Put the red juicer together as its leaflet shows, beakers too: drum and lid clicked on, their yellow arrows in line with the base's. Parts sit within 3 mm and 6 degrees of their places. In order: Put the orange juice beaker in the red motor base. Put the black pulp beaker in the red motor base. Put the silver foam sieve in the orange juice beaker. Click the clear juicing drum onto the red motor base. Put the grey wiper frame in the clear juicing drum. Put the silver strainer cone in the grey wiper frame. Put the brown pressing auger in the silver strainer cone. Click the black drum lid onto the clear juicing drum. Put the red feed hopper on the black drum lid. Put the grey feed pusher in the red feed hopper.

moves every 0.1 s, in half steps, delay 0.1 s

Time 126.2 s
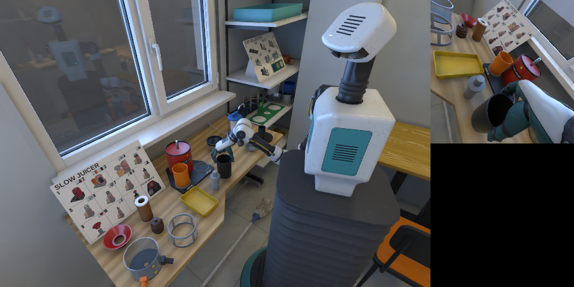C534 R506687483500600500400500505076t515497625i523588626m506587625r490543556l478542551e593668448

hold
hold
R496480501500512500500
R490464508500524500500
R480462518500534500500
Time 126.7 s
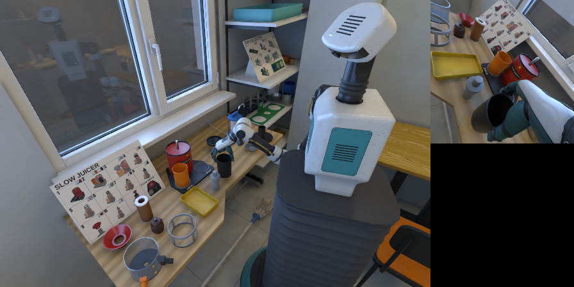C534 R505685483500600500400500510076t515497625i523588626m506587625r490543556l478542551e593668447

R472476526500540500500
R465488535500542500500
R463492539502542500500
R460494540502540500500
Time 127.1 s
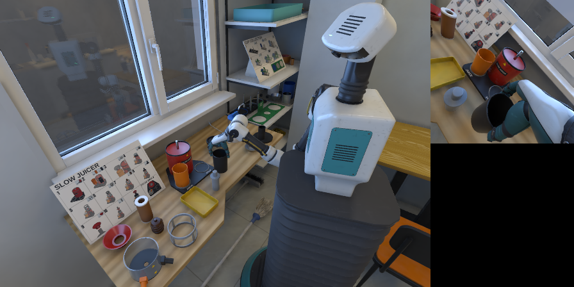C534 R500681489500600500406500535076t515497625i523588626m506587625r490543556l478542551e585667445

R457494537502542500500
R455494537502542500500
R454494533502542500500
R451494528502540500500
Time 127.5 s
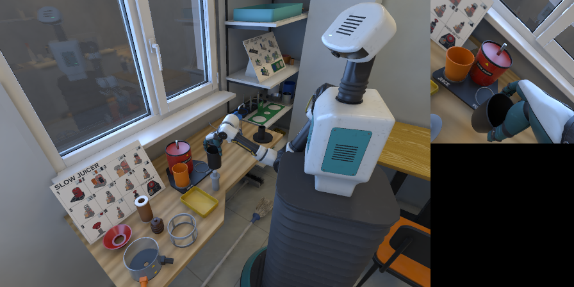C534 R491680497500600500420500560076t514497625i523588626m506587625r490543556l478542551e575664446

R446494523502542502500
R447494519502542500500
R448496513502542500500
R451500509502540500500
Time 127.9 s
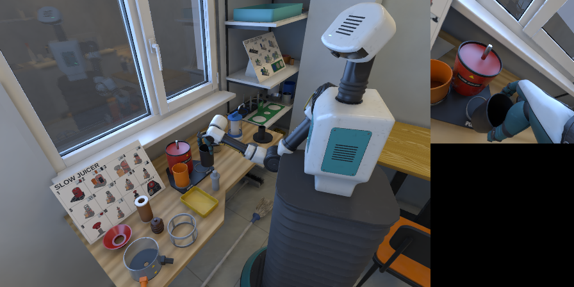C534 R481680502500600501440499580076t514497625i523588626m506587625r490543556l478542551e564658446

R455508508502538500500
R470524504502530500500
R488536499502522500500
R500528498
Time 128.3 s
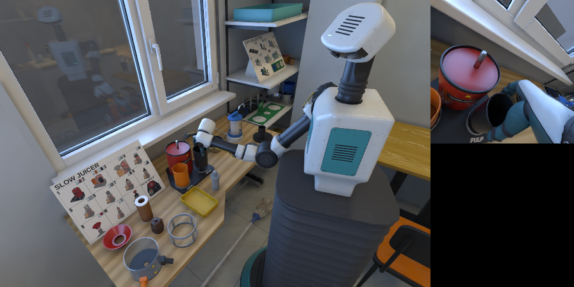C534 R473684504500600501460499592076t515497625i523588626m506587625r490543556l478542551e554652446

R502510498
hold
hold
hold
R500506498
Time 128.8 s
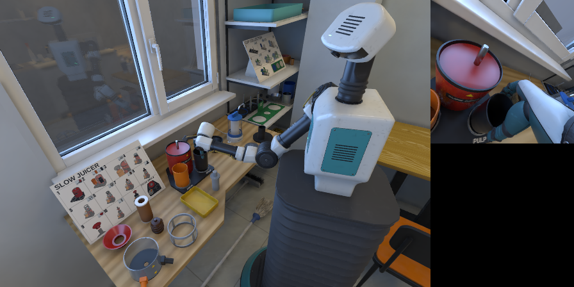C534 R473686504500600502463498593076t515497625i523588626m506587625r490543556l478542551e554652446

R500514498500500502500
R500520498
R500516498
R500508498
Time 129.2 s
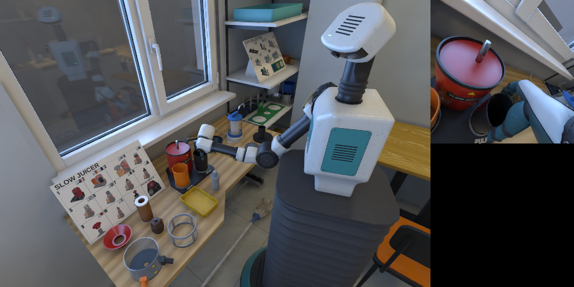C534 R473690504499600502463498593076t515497625i523588626m506587625r490543556l478542551e555652446

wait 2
Rt500505501m500494499
Rt500502500i500499500m500498500
R503496497t500499500i500501500m500501500
Rt500497500i500504500m500503500
Rt500496499i500506500m500505500
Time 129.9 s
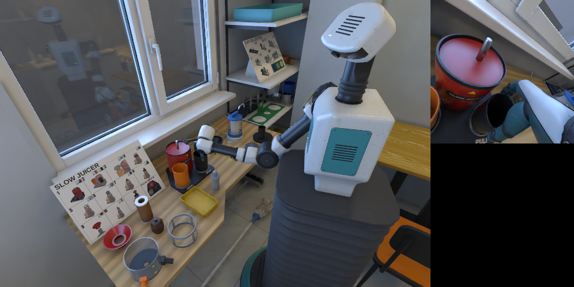C534 R473691504499600502463498593079t515495625i524589626m506589625r490543556l478542551e555653446

R500496498t500494498i500509500m500517499r500498504l501498503
Ri500508500m500513500l500499503
Rt500498500i500507499r500498507l500499504
Rt501502501i500504499r500500504l500499502
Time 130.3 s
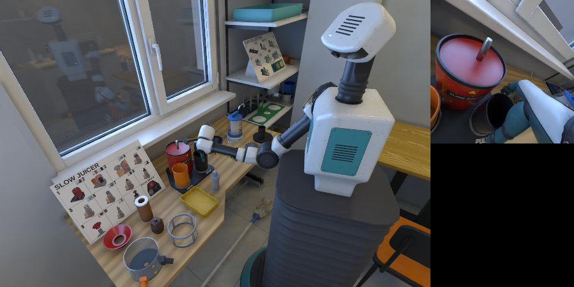C534 R473691504499600502463498593096t514488623i524600626m506603625r490541559l478541554e555653446

R500478498r500500504l500500502
R500448498l500500502
R516432504500502500500t500498499i500503499m500503500r500500502
R542440514500506498500t500497499i500503499r500500502l500500502
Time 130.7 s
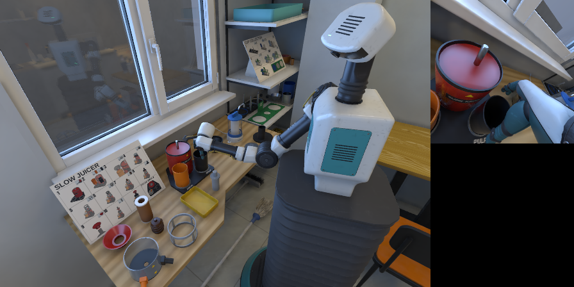C534 R473685504499600502463498593096t515491624i524603625m506604625r490541564l478540557e555652446

R574466527500510498500m500502500
R596492536500512500500l501500501
R607512543500512500500l501499501
R608520547498512500500l501499501
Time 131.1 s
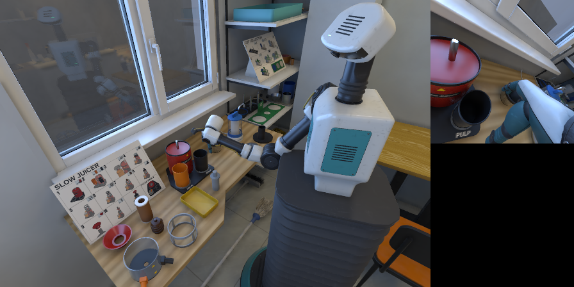C534 R487680510499600502469498595096t515488623i524605624m507606625r490541566l478540558e561656448

R606522548498512498500
R606526550500512498500
R603528552500512500500
R603530554500512500500
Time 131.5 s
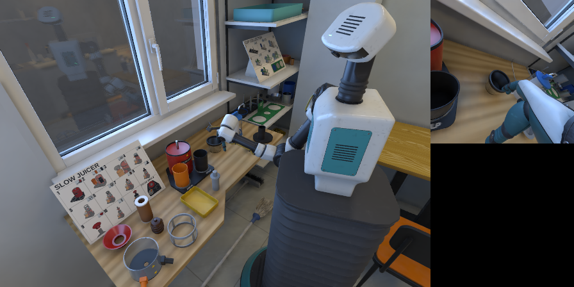C534 R508685520500600501476499597096t515488623i524606624m507606625r490541566l479539559e578663456

R602530556500512500500
R602532558500512498500
R600532557498514500500
R597532559498514500500
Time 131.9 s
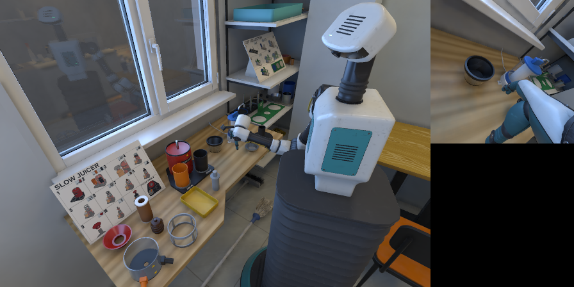C534 R528692531500600501484499599096t515488623i524606624m507606625r490541566l479539559e598664468

R597534559500514500500
R596534556500514498500
R589538551500514498500
R571538541
